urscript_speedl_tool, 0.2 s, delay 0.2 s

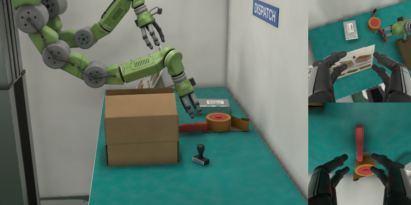R 148 660 1810, 37 93 6, -18 0 98, 55, tips 18 -36 147, 18 35 147, -18 35 147, -18 -35 147. L 2 420 2067, 42 90 -12, -28 0 -96, 64, tips 18 40 147, 18 -40 147, -18 -40 147, -18 40 147. Base. Camera 765, -1 32 95, 100 2 0

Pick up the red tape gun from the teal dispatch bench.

speedl(in_tool([-0.008, 0.000, 0.062, 0.00, 0.00, 0.00]), a=5) # right
rq_move(143) # right
set_thumb([0.000, 0.000, 0.000]) # right
set_index([0.000, 0.000, 0.000]) # right
set_middle([0.000, 0.000, 0.000]) # right
set_ring([0.000, 0.000, 0.000]) # right
speedl(in_tool([0.000, 0.000, 0.000, 0.00, 0.00, 0.00]), a=5) # left
rq_move(125) # left
set_thumb([0.000, 0.000, 0.000]) # left
set_index([0.000, 0.000, 0.000]) # left
set_middle([0.000, 0.000, 0.000]) # left
set_ring([0.000, 0.000, 0.000]) # left
set_base([0.000, 0.000, 0.00])
